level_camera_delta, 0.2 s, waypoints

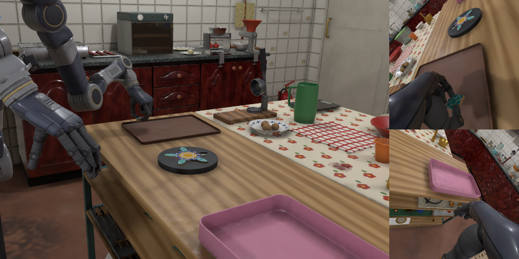R -230 286 646, 0 100 0, 100 0 -8, 96, tips 15 -12 123, 21 106 124, 4 106 125, -13 107 122, -28 104 102. L -208 461 1514, 0 100 0, -83 0 55, 8, tips 18 -30 107, 18 -62 108, 6 -44 66, -10 -42 59, -22 -41 54. Base. Camera 497, 1 31 95, 100 -2 0

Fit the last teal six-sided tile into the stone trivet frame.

R500500500500500500500 L528494465500505500497t500499499i501504498m500500500r500500500l500500500 B500500500
